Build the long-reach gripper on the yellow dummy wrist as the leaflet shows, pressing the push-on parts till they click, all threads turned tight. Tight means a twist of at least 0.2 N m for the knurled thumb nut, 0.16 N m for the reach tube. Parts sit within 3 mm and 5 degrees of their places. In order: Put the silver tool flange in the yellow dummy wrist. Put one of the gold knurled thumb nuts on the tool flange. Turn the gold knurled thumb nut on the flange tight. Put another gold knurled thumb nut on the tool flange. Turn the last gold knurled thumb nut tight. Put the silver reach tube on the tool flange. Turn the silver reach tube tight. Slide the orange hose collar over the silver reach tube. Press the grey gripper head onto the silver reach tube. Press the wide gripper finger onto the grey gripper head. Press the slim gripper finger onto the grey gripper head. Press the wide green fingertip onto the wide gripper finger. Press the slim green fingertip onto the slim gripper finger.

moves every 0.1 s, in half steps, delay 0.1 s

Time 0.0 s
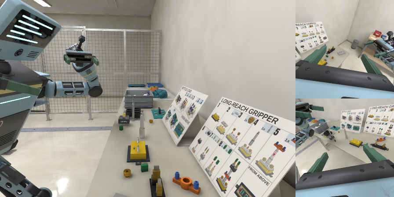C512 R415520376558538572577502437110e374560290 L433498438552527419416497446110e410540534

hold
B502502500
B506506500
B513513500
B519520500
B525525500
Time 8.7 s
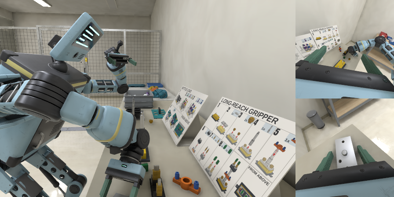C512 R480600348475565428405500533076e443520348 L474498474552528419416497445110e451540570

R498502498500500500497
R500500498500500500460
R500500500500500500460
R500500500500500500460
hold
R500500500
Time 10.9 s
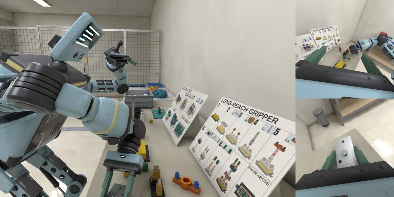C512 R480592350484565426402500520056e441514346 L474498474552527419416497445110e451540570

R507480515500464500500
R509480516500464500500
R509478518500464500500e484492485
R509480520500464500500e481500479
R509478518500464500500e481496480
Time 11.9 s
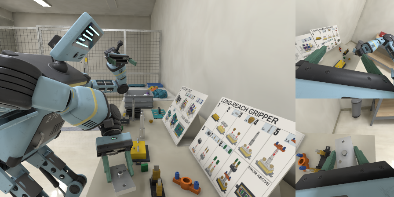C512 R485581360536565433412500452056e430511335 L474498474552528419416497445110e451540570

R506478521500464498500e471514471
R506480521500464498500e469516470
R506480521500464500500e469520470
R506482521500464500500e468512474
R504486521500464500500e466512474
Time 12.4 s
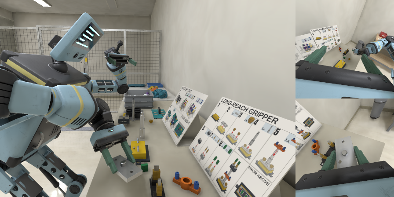C512 R487576365555565447431500428056e423515329 L474498474552528419416497445110e451540570

R504492521500464500500e464520472
R504494521500464498500e464520473
R503498521500464498500
R502500523500464500500
R502500523500464500500
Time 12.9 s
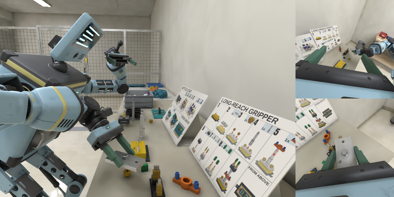C512 R488574371569565468458500409056e414519322 L474498474552527419416497445110e451540570

R500498522500464498500
R500498522500464498500
R501498520500464500500
R500500522500464500500
R500500522500464498500
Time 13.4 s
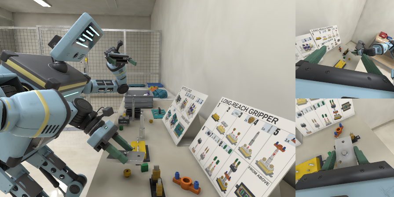C512 R488574377576565493491500400056e405522317 L474498474552527419416497445110e451540570

R498500522500464498500
R498498522500464500500
R498498522500464500500
R498498522500464500500
R496498522500464500500e483514493
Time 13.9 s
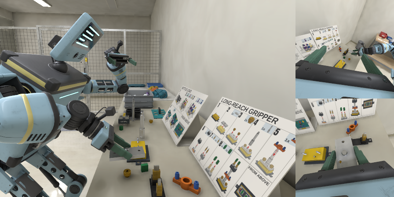C512 R487575384573565521528500404056e397525314 L474498474552527419416497445110e451540570

R496498522500464500500e489514496
R496500522500464498500e492502499
R496502524500464498500
R496502526500464498500
R493504527500464500500e510502502
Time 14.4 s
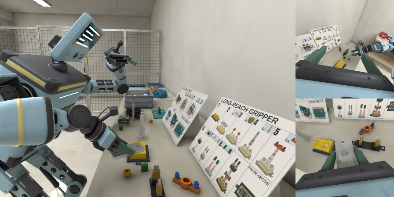C512 R486575390562565544558500418056e396526314 L474498474552527419416497445110e451540570

R493506527498464500500e514504502
R491508527498464500500
R491506527500464498500
R491506527500462498500
R492506525500462500500
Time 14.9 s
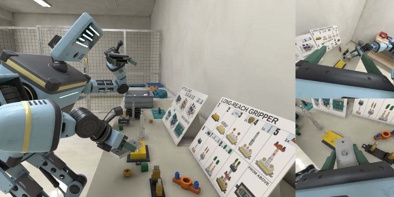C512 R484577397546565560580500439056e400527315 L474498474552527419416497445110e451540570

R491508527500464500500
R491508527500464498500
R490506525500464498500
R490506525500464500500
R489506527500464500500
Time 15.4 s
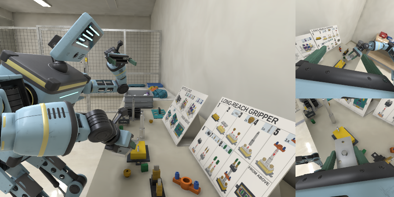C512 R482579404523565573595500470056e408530317 L474498474552528419416497445110e451540570

R492506525500464500500e539502519
R492508521500466498500e541500521
R493506519500470498500e537504521
R493506515500478500500
R496500510500488500500
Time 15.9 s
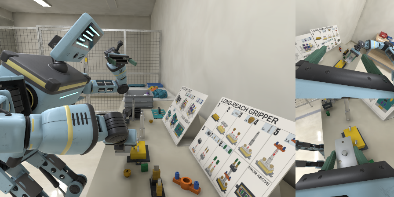C512 R479581410499564577600500502056e418531322 L474498474552528419416497445110e451540570

R495502503500494500500
hold
hold
hold
R508500512
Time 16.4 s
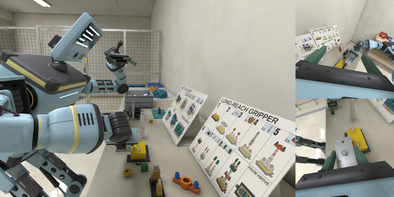C512 R478581411494564576600500508056e420532324 L474498474552527419416497445110e451540570

R516500525498500500500
R525502545498498502500
R530502560
R535504567498498500500
R535504565498498500500
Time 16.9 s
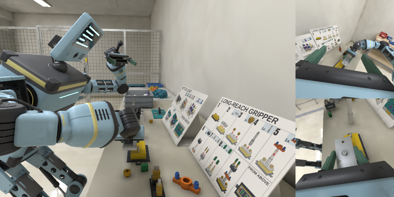C512 R484582422493565575600501509056e428532329 L474498474552528419416497445110e451540570

R531508556500498500500e549500547
R523512543500498500500e534496536
R514512525e522502524
R507510509
R500510500
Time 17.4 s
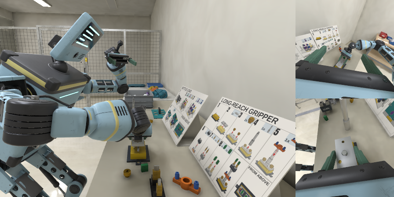C512 R490585433491566575599501511056e439532340 L474498474552527419416497445110e451540570

R500510498
R500510500
R500512500
R498510500
hold
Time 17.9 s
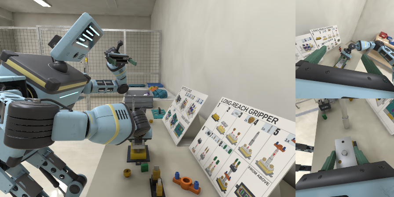C512 R490588433492566575599501510056e439534340 L474498474552528419416497445110e451540570

hold
hold
R498502500
R498506500
R500512500
R500516500
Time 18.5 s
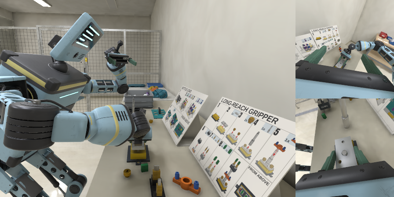C512 R490589433492566575599501510056e439535340 L474498474552527419416497445110e451540570

R500516500
R500516500
R500510500
R500504500
R500504500
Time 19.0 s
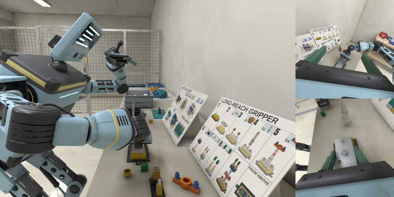C512 R490592433491566575599501511056e439536341 L474498474552527419416497445110e451540570

hold
hold
R500502500
R500500500498500500521
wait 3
R500498498
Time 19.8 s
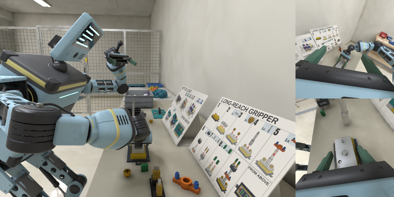C512 R490592433491566575599501511077e439536341 L474498474552527419416497445110e451540570

R501494494
R502488488
R502478476
R502470466
R503468462
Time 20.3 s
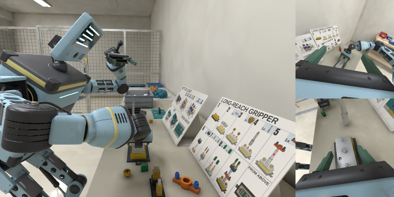C512 R491589430492566574599501511077e438535339 L474498474552527419416497445110e451540570

R503468462
R503474472
R503484482
R501494492
hold
